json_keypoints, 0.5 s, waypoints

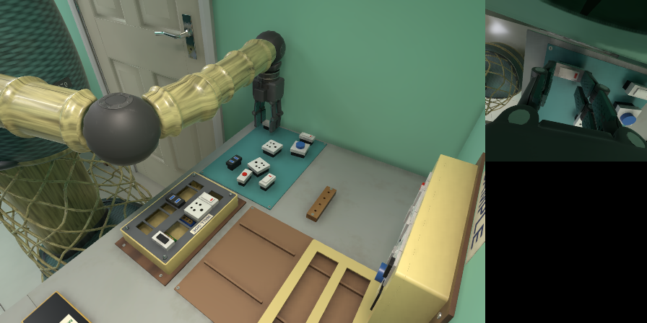R 681 278 820, 0 -1 -100, 97 -26 0, 43. Camera 924 -485 1321, -31 70 -64, 93 37 -4
{"arm": {"points": [681.1, 278.4, 939.5, 650.7, 285.8, 819.5, 711.2, 269.6, 819.5]}}

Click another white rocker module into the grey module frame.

{"arm": {"points": [676.5, 258.5, 1002.0, 650.7, 264.8, 882.0, 702.1, 251.1, 882.0]}}
